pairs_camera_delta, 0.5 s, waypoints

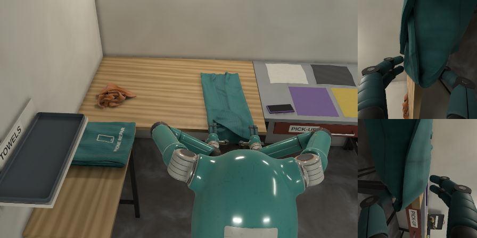R 397 79 1925, 4 -45 89, 1 -90 -45, 58, tips 0 -42 146, 12 33 146, -12 34 146. L 183 68 1940, 5 -46 88, -1 89 46, 64, tips 0 44 146, 12 -36 146, -12 -36 147. Base. Camera 2074, 0 -78 -63

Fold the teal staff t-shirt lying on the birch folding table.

R: position x=+0 y=-1 z=-5 grip=-16 thumb thumb_x=+0 thumb_y=+9 thumb_z=+0 index index_x=+0 index_y=-8 index_z=+0 middle middle_x=+0 middle_y=-9 middle_z=+0 | L: position x=+0 y=+1 z=-5 grip=-17 thumb thumb_x=+0 thumb_y=-9 thumb_z=+0 index index_x=+0 index_y=+9 index_z=+0 middle middle_x=+0 middle_y=+9 middle_z=+0 | base forward=+0 left=+0 turn_left=+0.0
